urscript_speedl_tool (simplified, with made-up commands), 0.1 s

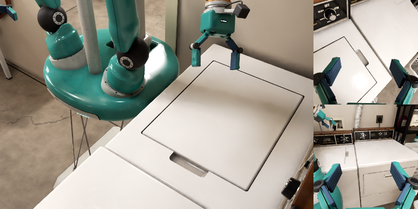R -456 501 863, 68 8 -73, -73 -4 -68, 96. L 142 508 657, -4 73 -68, -93 -28 -25, 96. Camera 1715, 0 69 72, 100 0 0

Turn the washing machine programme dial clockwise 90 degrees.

right: speedl(in_tool([0.000, 0.000, -0.001, 0.00, 0.00, 0.00]), a=5)
right: rq_move(0)
left: speedl(in_tool([0.000, 0.000, 0.000, 0.00, 0.00, -0.01]), a=5)
left: rq_move(48)
